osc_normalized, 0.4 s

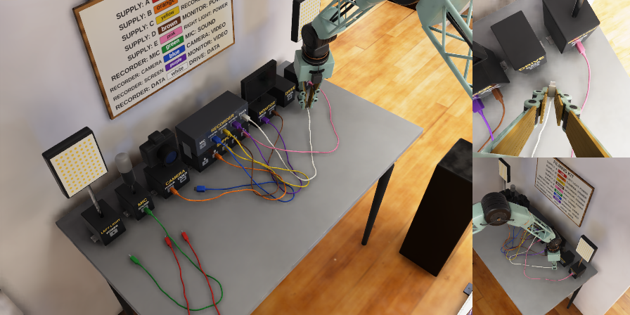R 947 -355 57, 14 -11 -98, -61 -79 0, 17. Base. Camera 211 726 1168, 49 -46 -74, -72 -69 -4

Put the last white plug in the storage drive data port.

[0.059, 0.001, 0.000, -0.001, -0.003, 0.411, 1.00, 0.000, 0.000, 0.000]
